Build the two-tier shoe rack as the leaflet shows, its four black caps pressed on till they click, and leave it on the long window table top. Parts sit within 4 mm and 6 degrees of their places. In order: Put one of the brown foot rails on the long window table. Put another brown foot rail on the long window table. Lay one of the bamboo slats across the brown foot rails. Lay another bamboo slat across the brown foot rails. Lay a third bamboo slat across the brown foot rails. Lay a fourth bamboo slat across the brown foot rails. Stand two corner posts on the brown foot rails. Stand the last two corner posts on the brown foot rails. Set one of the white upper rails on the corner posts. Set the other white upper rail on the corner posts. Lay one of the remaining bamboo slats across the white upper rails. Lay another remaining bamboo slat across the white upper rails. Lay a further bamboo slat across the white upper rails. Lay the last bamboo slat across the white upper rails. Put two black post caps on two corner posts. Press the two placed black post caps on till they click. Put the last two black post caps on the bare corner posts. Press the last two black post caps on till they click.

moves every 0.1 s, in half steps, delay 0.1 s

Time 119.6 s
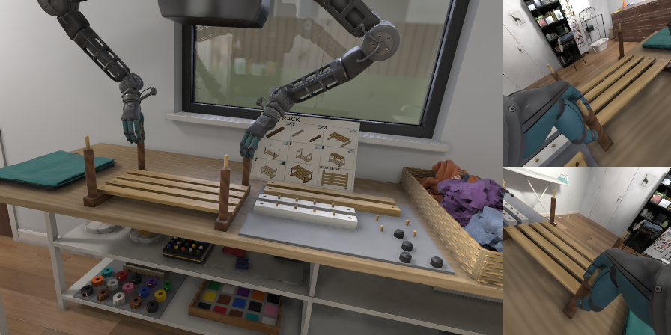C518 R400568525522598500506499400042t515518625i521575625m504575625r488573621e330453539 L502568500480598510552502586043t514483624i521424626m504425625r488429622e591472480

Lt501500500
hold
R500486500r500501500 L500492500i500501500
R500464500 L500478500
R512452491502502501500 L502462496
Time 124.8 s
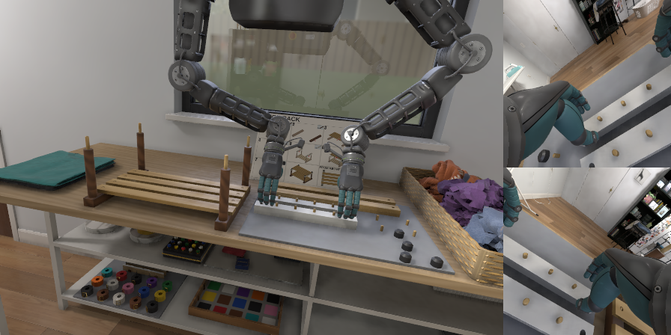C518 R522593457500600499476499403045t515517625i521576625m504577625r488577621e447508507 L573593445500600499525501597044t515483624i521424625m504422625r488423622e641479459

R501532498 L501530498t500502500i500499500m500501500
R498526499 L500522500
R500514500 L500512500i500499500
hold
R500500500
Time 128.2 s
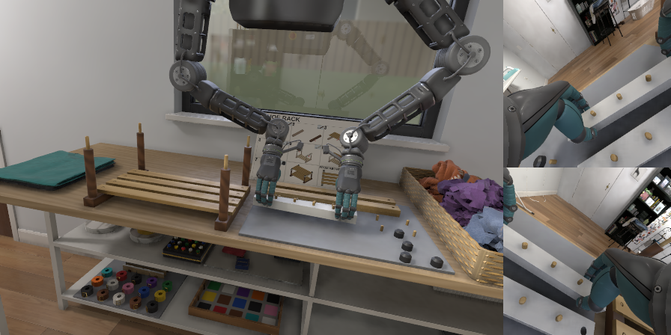C518 R520592459500600499470499405031t515520625i521565625m504565625r488565622e447507508 L570592444500600499530501595031t515477624i520432625m504431625r487431622e640480458

R469422547500538500500 L439422482501538503500
R472422546500538500500 L436424483499538502500e510472465
R473422545499540502500 L435424485500538500500
R474424543501540503500 L431424485500538500500
R478424540501540503500 L432424487502538501500
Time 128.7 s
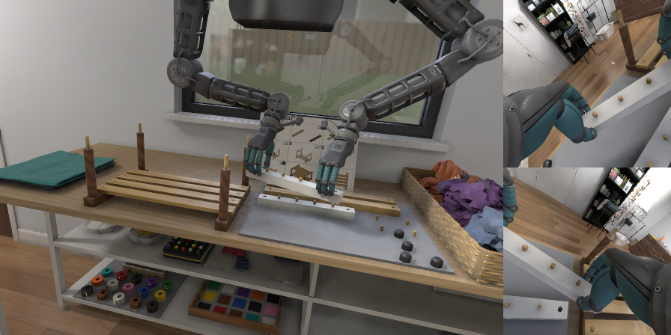C518 R512572471500600498440499420031t515520625i521565625m504565625r488565622e443505521 L554572439499600499560501580031t515477624i520432625m504431625r487431622e644472450

R481424540500538500500e516484559 L431424489502538501500
R482424538500538500500e528478577 L428422490500538500500
R482424538499538502500e540470588 L426424493500538500500
R483426534501540503500e550464587 L423424494502538501500
R485438531499540502500t501524494e555460578 L423436494502538501500
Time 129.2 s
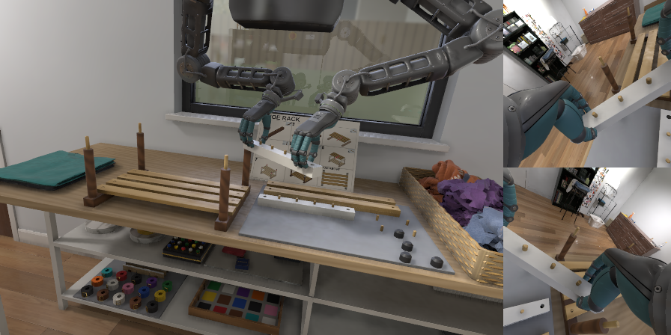C518 R506552481499600499417499444031t515520625i521565625m504565625r488565622e447500538 L536552437499600500583501555031t515477624i520432625m504431625r487431622e642470441

R486458529499538502500e552462567 L423456499500538500500
R486476529499538502500e551462557 L421476502500538500500
R488488525502538501500e553462550 L421488502500538500500
R490492522500538500500e556460544 L420492504502538501500
R490496522499538502500e550466534 L421494507502538501500e420510438
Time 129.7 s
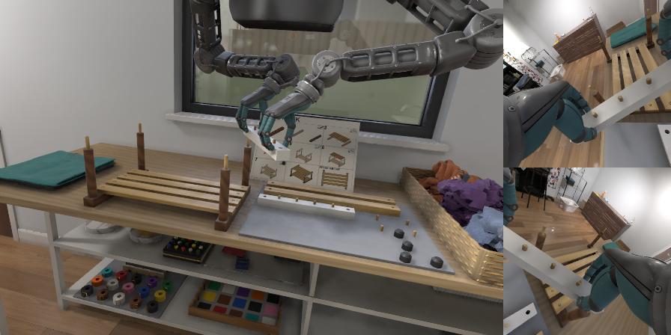C518 R503544488499600500403499475030t515520625i521565625m504565625r488565622e460490555 L516544437499600500597501524031t515477624i520432625m504431625r487431622e629473426

R489496519499540502500 L419494510501538503500e415504439
R490496515500540500500 L419494510499536502500e410500444
R491494513502538501500 L422496514500536500500
R491494513502536501500 L425494516500534500500
R491500509500530500500 L438500514500530500500
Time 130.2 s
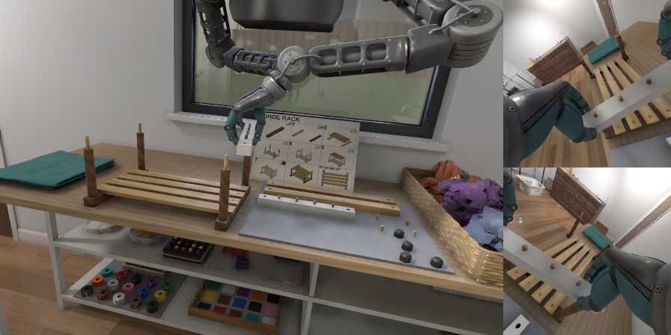C518 R500543493498600501400498509030t515520625i521565625m504565625r488565622e470483561 L495543440499600501600501491031t515477625i520432625m504431625r487431622e607474411

R494508506500520500500 L456506510500520500500
R496510503500512500500 L475510504502510501500
L492506502500504500500
R500502500
L500498500500500500500
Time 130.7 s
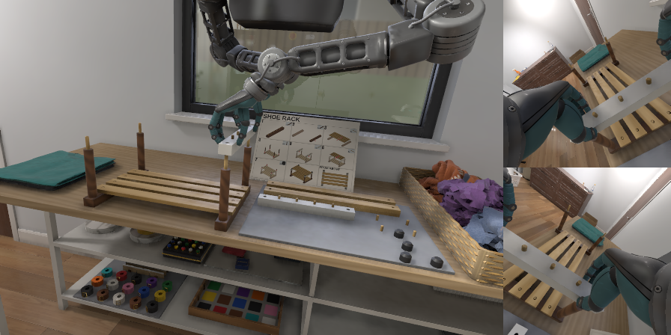C518 R499544494498600501403498523030t515520625i521565625m504565625r488565622e474482561 L487544442499600501597501477031t515477625i520432626m504431625r487431622e594473407

Rt501524494r500495498
hold
B500497500
B500491500
L498500499 B500482500
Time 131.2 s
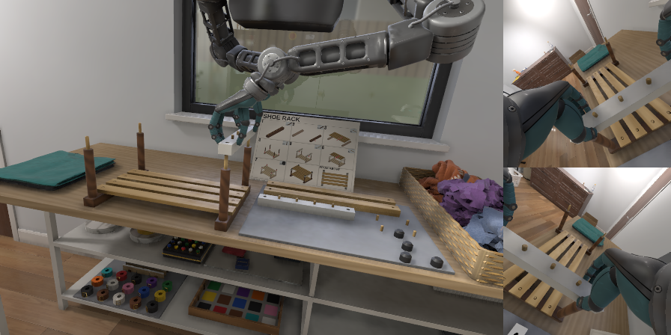C518 R498545494499600501403498523030t515520625i521565625m504565625r488565622e473482561 L486544442499600501597501477031t515477625i520432626m504431625r487431622e592473407

B501472500
B501462500
B500453500
B500445499
B501439499
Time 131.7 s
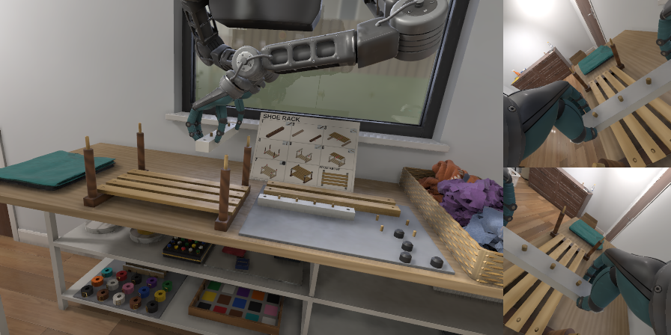C518 R481545498498600501403498523030t515520625i521565625m504565625r488565622e459482565 L470544446499600502597501477031t515477625i520432626m504431625r487431622e579473410

B501434499
B501431500
B501428500
B501427500
Lt501478494i500512496m501506498 B501427499
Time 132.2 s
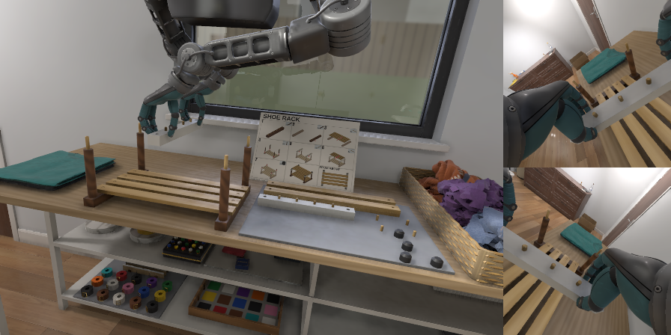C518 R447545506498600501403498523030t515520625i521565625m504565625r488565622e426482573 L435544454499600501597501477031t515477625i520432626m504431625r487431622e546473418

B501429499
B500432499
B500437500
B501442500
B501449500
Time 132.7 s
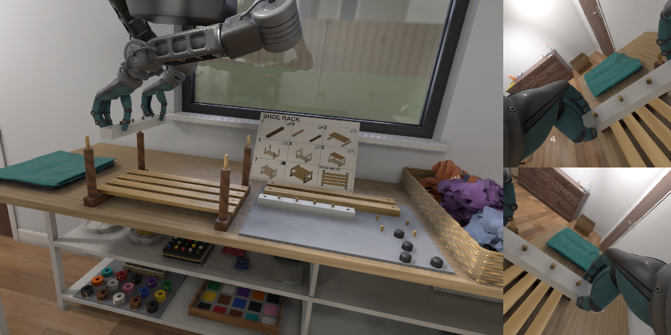C518 R413545515498600501403498523030t515520625i521565625m504565625r488565622e392482581 L401544463499600502597501477031t515477625i521432625m504431625r487431621e511473426

B501457500
B501466500
B500475500
B500485499
hold
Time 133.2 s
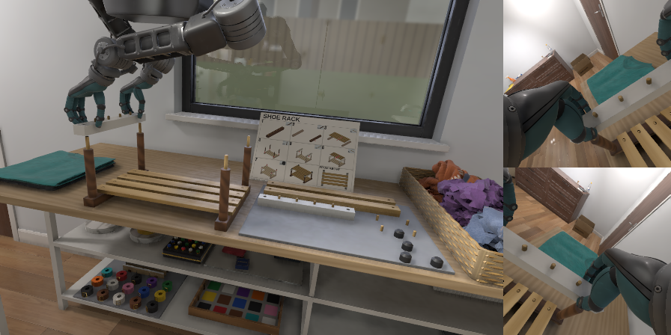C518 R395545519498600501403498523030t515520625i521565625m504565625r488565622e371482586 L383544467499600501597501477031t515477625i521432625m504431625r487431621e490473431

hold
hold
hold
hold
hold
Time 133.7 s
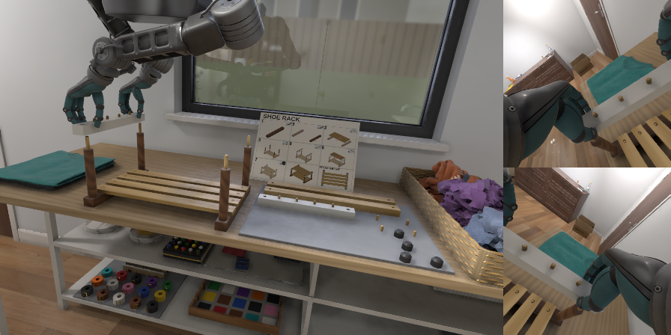C518 R395545519498600501403498523030t515520625i521565625m504565625r488565622e370482587 L383544467499600501597501477031t515477625i521432625m504431625r487431621e489473431

hold
R504500500 L505500498
R508500498 L510500499
R510500499 L513500498
R507502499 L510500499
R504508500 L507504499
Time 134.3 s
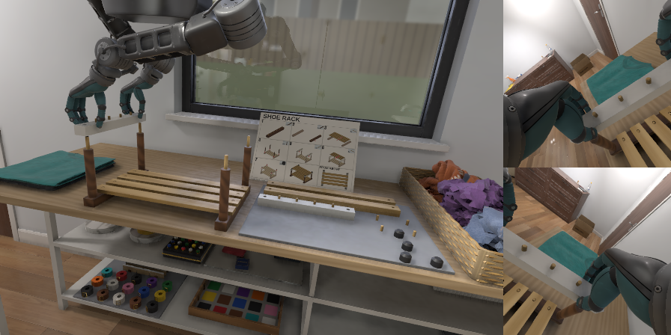C518 R396545519498600501403498523031t515519625i521565625m504565625r488565622e371482586 L384544467499600501597501477031t515477625i521432625m504431625r487431621e490473431

R503510499 L503508499
R500512500 L500512500
R500512500 L500512500
R500512500 L500512500t500478494i500512497r501504499
R500510500 L500510500
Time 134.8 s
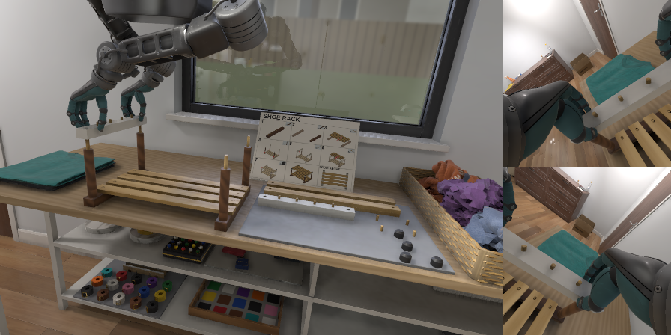C518 R396548519498600501403498523030t515519625i521565625m504565625r488565622e371483586 L385547467499600501597501477031t515477625i521432625m504431625r487431621e491474432

R499512502 L499510502
R500512500 L500512500
R500512500 L500512500
R500512500 L500512500
R500512500 L500510500
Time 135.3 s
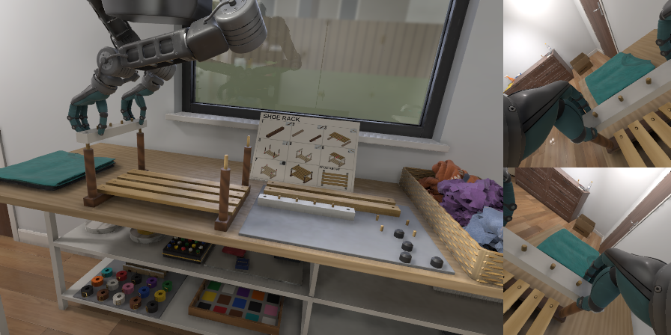C518 R396551519498600501403498523030t515519625i521565625m504565625r488565622e372483585 L385550467499600501597501477031t515477625i521432625m505431625r488431621e491475433

R500512500 L500510500
R500510500 L500510500
R500510500 L500512500
R500512500 L500512500
R500512500 L500512500
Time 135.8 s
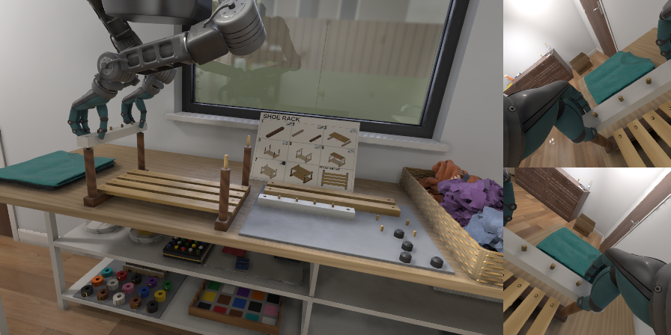C518 R396554519498600501403498523030t515519625i521565625m504565625r488565622e372484584 L385553467499600501597501477031t515477625i521432625m505431625r488431621e490476434

R500512500 L500512500
R498510499 L500510500
hold
hold
L500500500
hold
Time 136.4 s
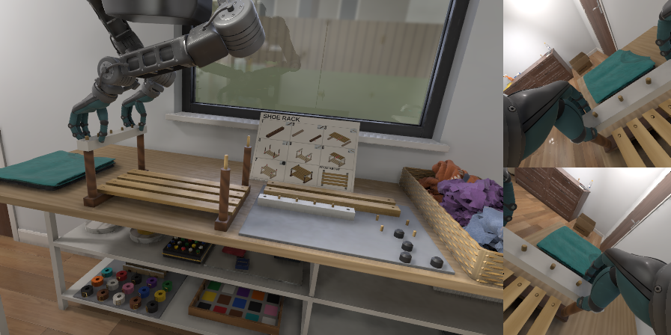C518 R396556518498600501403498523030t514520625i521565625m504565625r488565622e372484584 L385555467499600501597501477031t515477625i521432625m505431625r488431621e490477434

R500502500t501516497i500492498m501497499r500497499 Lt500485497i500508498m500504499r500503499
Rt500504500i500498500m500499500r500499500 Lt500497500i500502500m500501500r500501500
Rt500498500i500502500m500502500r500502500 Lt500502500i500498500m500498500r500498500
Rt500497500i500504500m500504500r500504500 Lt500503500i500496500m500496500r500496500
Rt500495500i500509500m500509500r500509500 Lt500506500i500493500m500493500r500492500
Rt500494500i500511500m500510500r500511500 Li500493500m500494500r500493500
Rt500499500i500508500r500508500 Lt500503500i500496500
Rt501502500
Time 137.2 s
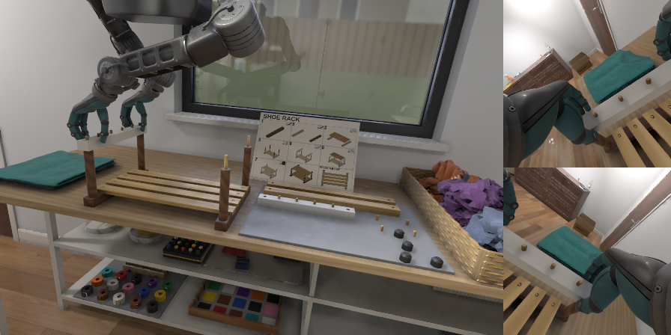C518 R396556518498600501403498523046t514513625i521574626m504574625r487574622e372484584 L385555467499600502597501477044t515484625i521424625m504424625r488424621e490477434

Rt501503500
hold
R502494501500498500500t500501500 L502494501
R502478501500492500500 L504470500500498500500
R504466502500486500500 L515454497500492500500
R508470502500476500500 L541460495500480500500
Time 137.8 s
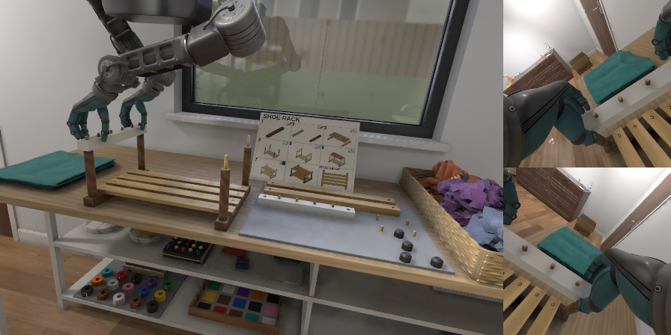C518 R397555519498600501402498521047t515516625i521578626m504578625r487578622e371484584 L385553467499600502597501477046t515484625i521423625m504423625r488422621e491477434

R512480502500468500500 L570480497500470500500
R515486501498462499500e461508501 L584500501498464499500
R513486498498462499500 L581514501498462499500
R511488497500462500500 L580524503500460500500e586504563
R515490494501462498500 L582526504500460500500
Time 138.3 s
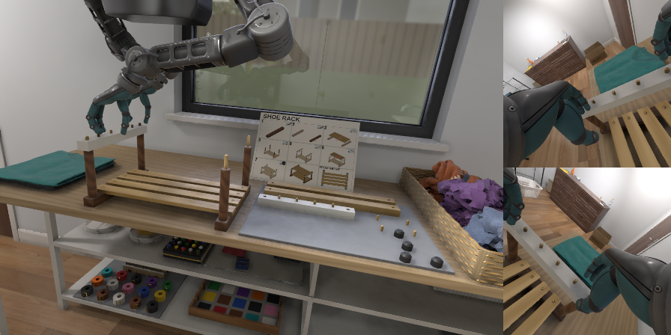C518 R399549519499600500400499494047t515516625i521578626m504578625r487578622e364485585 L401549466499600501600501503046t515484625i521423625m504423625r488422621e511478444

R515494490499462497500 L584526505498462499500
R513496489498462499500 L582528509499462497500
R514500487500462500500 L580528512498462499500
R516500484500462500500 L580528512498462499500
R517500482500462500500 L579526514500462500500
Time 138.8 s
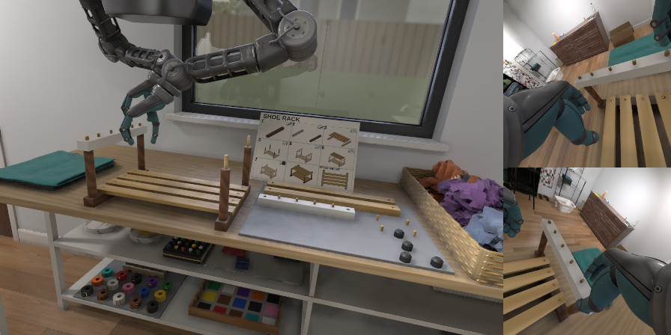C518 R403547516499600499408499461047t515516625i521578626m504578625r487578622e356487584 L422556468499600500593501537046t515484625i521423625m504423625r488422621e530476461

R519502483498462499500 L578526516500462500500
R519506478499462497500 L576526519498462499500e535480544
R521508478501462498500 L574528523498460499500e527482538
R522512473500464500500 L573528522498460499500
R523518474498464499500e478520470 L572526523500462500500
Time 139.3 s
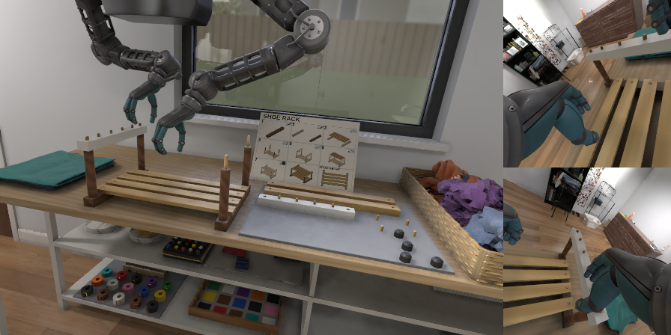C518 R408548511500600499426500432047t515516625i521578626m504578625r487578622e351490580 L442562473499600499575501566046t515484625i521423625m504423625r488422621e540471474

R524522472499462497500 L571526525500462500500
R525532471499462497500 L568526526499462497500
R530556471501462498500 L566528529499460497500
R533578470500462500500 L562528529498462499500
R531588469498466499500 L560526528498464499500
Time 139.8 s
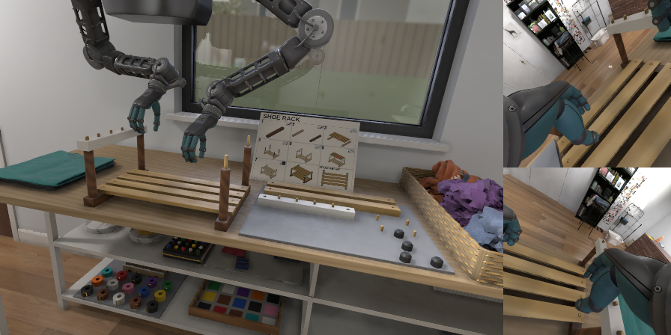C518 R415558503501600500456500410047t515516625i521578626m504578625r487578622e346497569 L462570480500600499546501589046t515484625i521423625m504423625r488422621e544468484

R529582472499470497500 L552522526500468500500
R521564479501476498500 L539516521500474500500
R513540484501484498500 L525512514501482498500
R506520494e495508484 L512506507
hold
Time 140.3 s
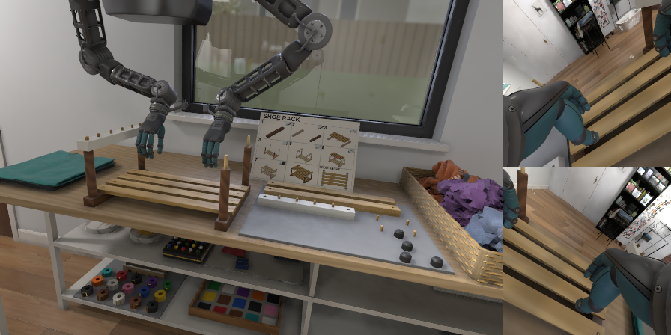C518 R421574498502600500475500403047t515516625i521578626m504578625r487578622e347501562 L472574485501600499525501597046t515484625i521423625m504423625r488422621e545469488

hold
R499498502500500500500
hold
R500500500
R502500501
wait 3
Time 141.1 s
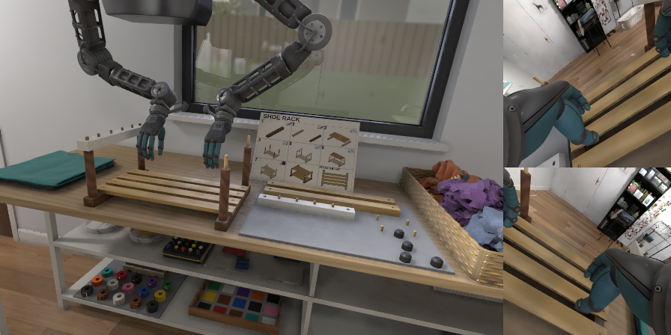C518 R421575498502600500476500403047t515516625i521578626m504578625r487578622e347501561 L472574485501600499524501597046t515484625i521423625m504423625r488422621e545469488

B500502500
B500507500
B499515500
B499525501
B500535501
B500544502
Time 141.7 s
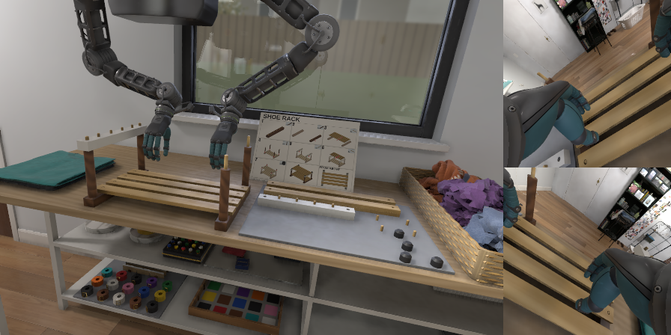C518 R428575497502600500476500403047t515516625i521578626m504578625r487578622e352501560 L479575484501600499524501597046t515484625i521423625m504423625r488422621e550469487

B499552502
B499559502
B499564502
B499568502
B500571502
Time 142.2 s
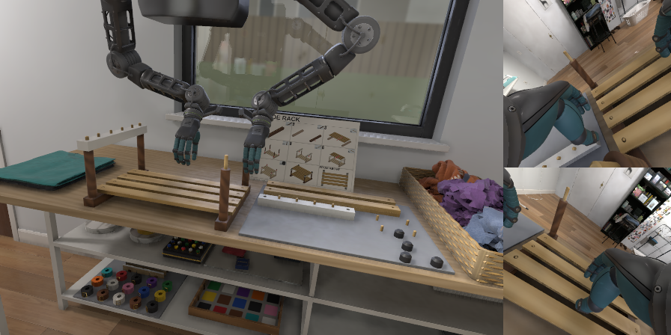C518 R456575489502600500477500403047t515516625i521578626m504578625r487578622e378501553 L507574477501600499523501597046t515484625i521423625m504423625r488422621e576469481

B500573502
B499573502
B499572502
B500569502
B500565502
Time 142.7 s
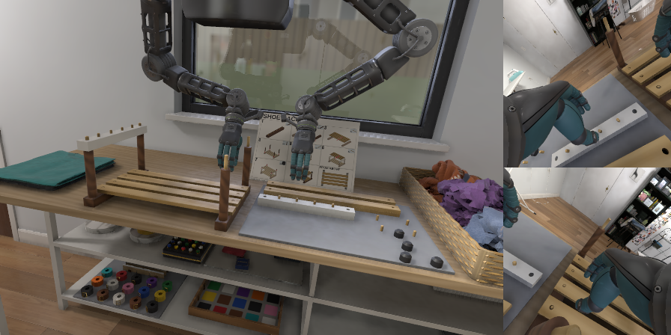C518 R493575481502600500477500403047t515516625i521578626m504578625r487578622e414501544 L544574469501600499523501597046t515484625i521423625m504423625r488422621e613469473

B500560502
B500554502
B500546501
B500538501
B501529501
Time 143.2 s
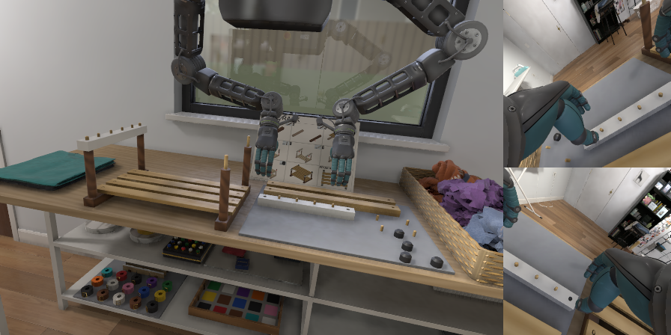C518 R521575474502600500478500402047t515516625i521578626m504578625r487578622e442501537 L572574463501600499522501597046t515484625i521423625m504423625r488422621e642469467

L497500501 B501519501
B500509500
hold
hold
hold
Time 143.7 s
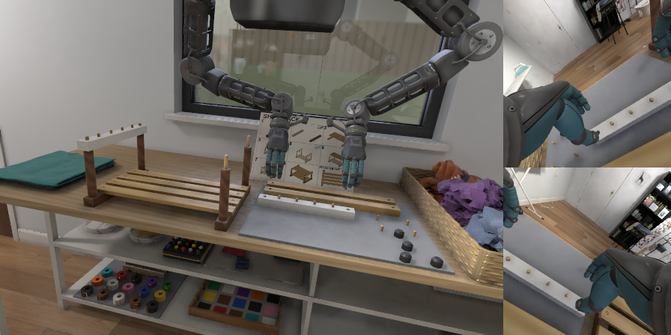C518 R527575473502600500478500402047t515516625i521578626m504578625r487578622e451501534 L578574461501600499522501598046t515484625i521423625m504423625r488422621e651469465

hold
R498522499t500501500i500499500r500499500 L498522499t500499499i500501500r500501500
R496546498499502502500m500499500 L496546495499502502500
R494572499 L492572493t500499500
R496584498499502502500i500499500 L495584493499502502500
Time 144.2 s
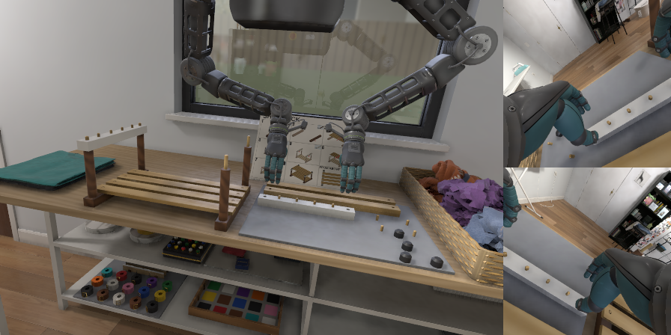C518 R526581472501600499477500403046t515516625i521577626m504577625r487577622e452502533 L577581461501600499523501597045t515483624i521424625m504423625r488423621e649471466

R494580499499502502500 L494580494
R496566498 L496566495501502503500
R498552499 L498552499
R500540500 L498540499
R500522500 L500522500
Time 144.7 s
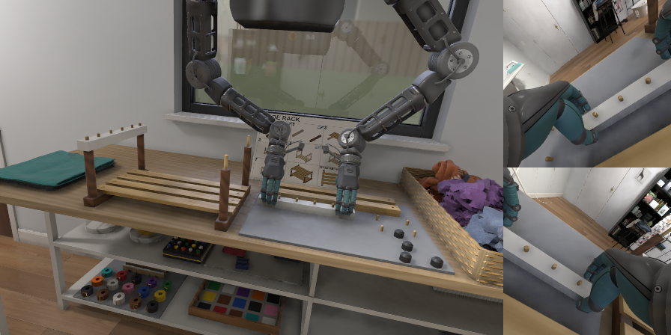C518 R525599472500600499476499403045t515517625i521576626m504577625r487577622e458504528 L576598460499600499524501597044t515483625i521424625m504423625r488423621e641482468

hold
hold
hold
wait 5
Rt500505500i500494500m500495500r500495500 Lt500495500i500505500m500505500r500505500
hold
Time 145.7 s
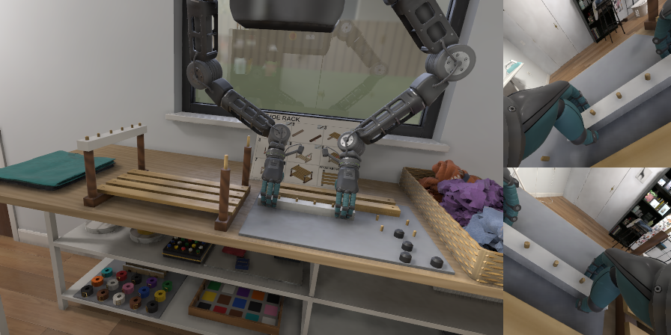C518 R526600472501600499476499403044t515517625i521576626m504576625r487577622e459505527 L576600460499600499524501597044t515483625i521424625m504423625r488423621e640483469

Rt500506500i500494500m500495500r500495500 Lt500495500i500505500m500505500r500505500
Rt500505500i500494500m500495500r500495500 Lt500495500i500505500m500505500r500505500
Rt500500499i500496499m500495500r500495500 Li500505500m500505500
Rt500502499i500497499m499500500r500493500 Lt500501500i500500499m500502500r500505500
Rt500511498i500495499m500500499 Lt500491498i500504499r500501500
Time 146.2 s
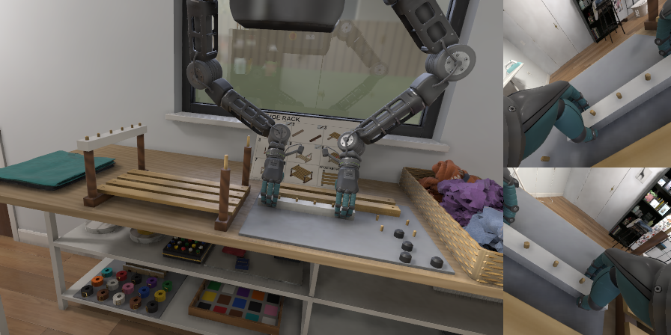C518 R525600472500600499476499403034t515520625i521568625m504569625r487568622e459505527 L576600460499600499524501597033t515479625i521431626m504431625r488431622e640483469

Rt501521496i500492498m500497499r500498499 Lt501481495i500508498m500502499r500501500
Rt502526493i500488497m500495498r500496499 Lt502475493i499512497m500504498r500502499
R498500499 Lt502477494m500505498
Ri499487497m500495499r501495498 Li499513497m500506498r500504499
Rt502523494r501494498
Rr501495498 Lr500503499
Rm501495498r500496499
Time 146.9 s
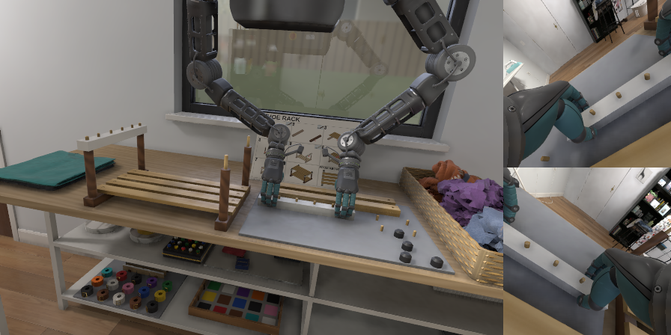C518 R525600472501600499477499403031t515523625i521568626m504569625r488568622e458505527 L576600460499600499524501597031t515477624i521431625m504430625r488431622e640483469

R496488503499504502500 L497486496e503494490
R494464506499506502500e483494514 L492462493500504500500e516482484
R487438507500512500500 L481438485500512500500
R477420505500522500500 L464422471500522500500
R469412503500528500500 L449412456500528500500
R465412497500530500500 L445412447500528500500
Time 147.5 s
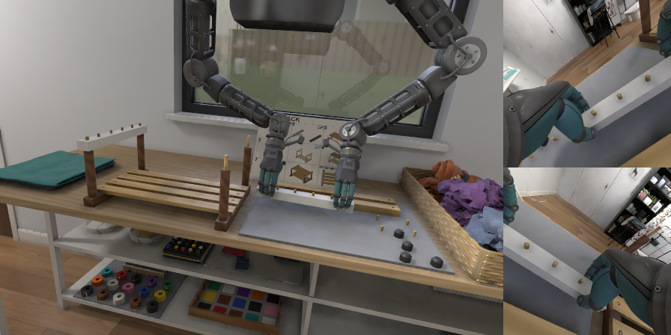C518 R523589473500600499468499405031t515523625i520568626m505569625r487569622e454503532 L572589457499600499532501595031t515477624i520431625m504430625r487430621e644478465

R466414491500530500500 L444414444500528500500
R467416489501530503500e495486525 L442416443500528500500
R471414491501530503500 L441414445500528500500
R472414494499530502500 L439412448501528503500
R473412499500530500500 L438412455501530503500e502476455
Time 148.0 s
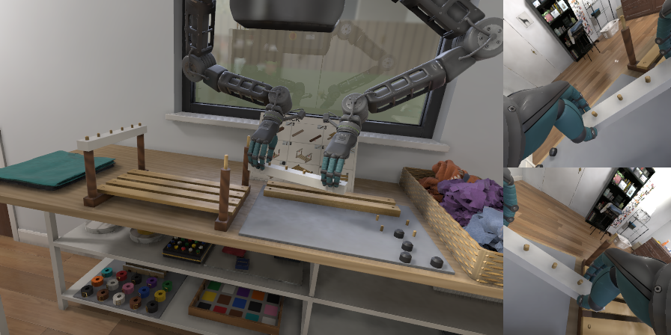C518 R514567471499600499445499416031t515523625i520568626m505569625r487569622e452498540 L558567443500600499555501584031t515477624i520431625m504430625r487430621e648469455

R475412504500532500500 L437410461500532500500e497480452
R475422509499534502500 L433420468500534500500
R478440520501536503500 L429440475500536500500
R479462525501538503500 L423464483502538501500
R482480529499540502500e536476534 L422480489502538501500
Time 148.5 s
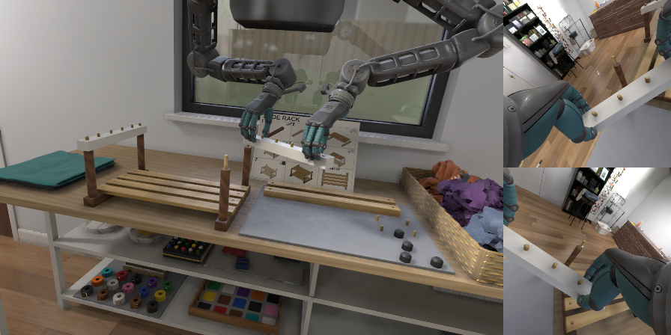C518 R507547473499600499424499435031t515523625i520568626m505569625r487569622e456494548 L541546433499600500577501564031t515476624i520431625m504430625r487430621e646466444

R485492535500540500500 L421490498501538503500
R488496539500540500500 L423494508499540502500
R489494540502540501500 L423494512500540500500
R490494543502540501500 L423494519500538500500e432524445
R492494544500540500500 L423494524502538501500e428520444
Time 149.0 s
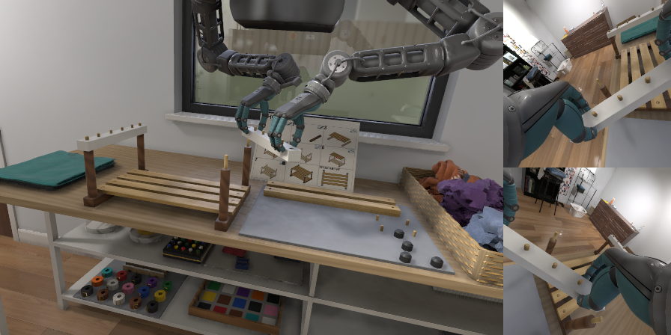C518 R503544482499600500406499466031t515523625i520568626m505569625r487569622e464488556 L521543433499600500594501534031t515476624i520431625m504430625r487430621e633474432

R493496542499540502500 L423494528500538500500
R493496537501540503500 L423494528500538500500
R493494530502540501500 L421494527500538500500
R489494519500538500500 L420494520502538501500
R487496507500538500500 L423494512502536501500
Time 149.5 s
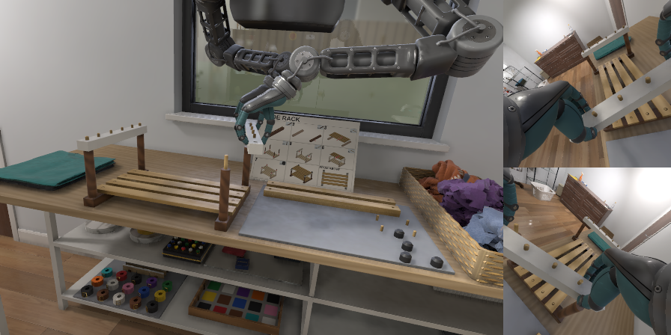C518 R501543493498600501400498500031t515523625i520568626m505569625r487569622e470481561 L501542440499600501600501500031t515477624i520431625m504430625r487430621e613479419

R490504501502530501500 L435502506502530501500
R495516497500520500500 L457516504500520500500t501478494
R496520500500510500500 L478520502500510500500
R500514500 L493512501
R501504498502502501500
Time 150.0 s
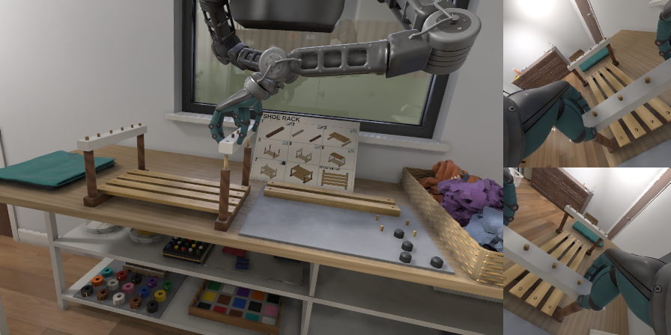C518 R499545493498600501403498523031t515523625i520568626m505569625r487569622e476480562 L487544442499600502597501477031t515476624i520431625m504430625r487430621e596479411

hold
Ri500487496m499495498r501495498
hold
hold
R500502500 L501502498
R500506500e493506496 L500508500
